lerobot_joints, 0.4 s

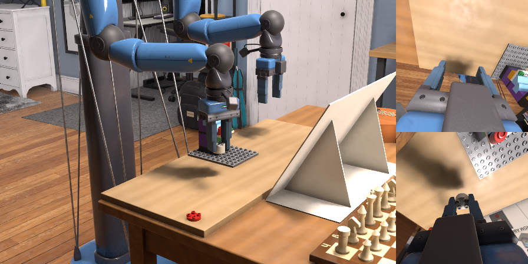R joints -15 2 90 0 -92 -143, 425 -122 101, 0 -1 -100, 37 93 -1, 30. L joints 1 -9 110 0 -101 -1, 369 220 150, 0 0 -100, 0 -100 0, 73. Torso joints 794. Base. Camera 1198 -1174 561, -59 74 -31, 78 62 -1
{"right_j1.pos": -15.0, "right_j2.pos": 1.8, "right_j3.pos": 89.8, "right_j4.pos": -0.4, "right_j5.pos": -92.1, "right_j6.pos": -143.2, "right_grip.pos": 32, "left_j1.pos": 0.8, "left_j2.pos": -9.1, "left_j3.pos": 110.0, "left_j4.pos": -0.1, "left_j5.pos": -101.3, "left_j6.pos": -0.6, "left_grip.pos": 77, "t1.pos": 793.5, "forward.pos": 0.0, "left.pos": 0.0, "turn_left.pos": 0.0}

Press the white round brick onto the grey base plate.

{"right_j1.pos": -30.7, "right_j2.pos": 5.5, "right_j3.pos": 81.1, "right_j4.pos": 0.1, "right_j5.pos": -87.2, "right_j6.pos": -145.4, "right_grip.pos": 0, "left_j1.pos": 0.8, "left_j2.pos": -9.1, "left_j3.pos": 110.0, "left_j4.pos": -0.1, "left_j5.pos": -101.3, "left_j6.pos": -0.6, "left_grip.pos": 77, "t1.pos": 793.5, "forward.pos": 0.0, "left.pos": 0.0, "turn_left.pos": 0.0}
